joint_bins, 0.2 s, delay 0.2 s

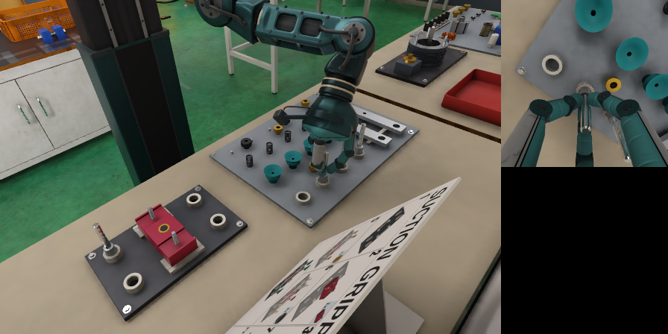R joints -20 31 55 -40 -91 -82, 532 91 909, 0 0 -100, -24 97 0, 7, tips 0 -11 153, 11 6 153, -10 6 154. Torso joints 835. Base. Camera 817 -337 1350, -59 48 -66, 67 74 -6

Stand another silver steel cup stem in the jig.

128 127 132 128 126 126 0 128 132 126 124 126 125 133 125 125 128 128 128 128
